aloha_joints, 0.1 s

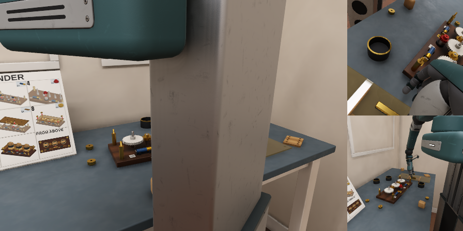R joints 83 82 64 56 -143, 88 -499 67, -35 -18 -92, 38 87 -32, 32, tips 15 14 124, 15 80 126, 6 43 74. Torso joints 907. Base. Camera -241 344 385, 54 -78 -31, -82 -57 1
[1.450, 1.423, 1.125, 0.981, -2.491, 0.34, 0.015, 0.014, 0.124, 0.015, 0.080, 0.126, 0.006, 0.043, 0.074, 0.907, 0.000, 0.000, 0.000]

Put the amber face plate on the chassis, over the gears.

[1.462, 1.473, 1.087, 0.967, -2.489, 0.34, 0.015, 0.014, 0.124, 0.015, 0.080, 0.126, 0.006, 0.044, 0.074, 0.907, 0.000, 0.000, 0.000]
